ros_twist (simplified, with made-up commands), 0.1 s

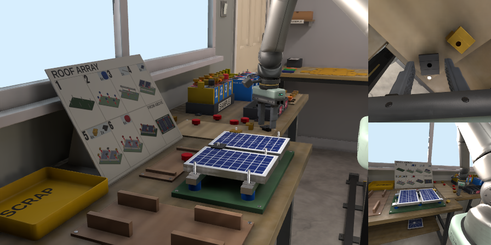R -167 -393 851, 0 0 -100, -58 -81 0, 46. Base. Camera 1119 -126 1197, -88 -39 -26, -40 91 -1

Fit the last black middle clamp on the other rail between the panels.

twist: {linear: {x: 0.000, y: 0.000, z: 0.000}, angular: {x: 0.00, y: 0.00, z: 0.00}}
gripper: {position: 0.006}
cmd_vel: {linear: {x: 0.000, y: 0.000}, angular: {z: 0.00}}
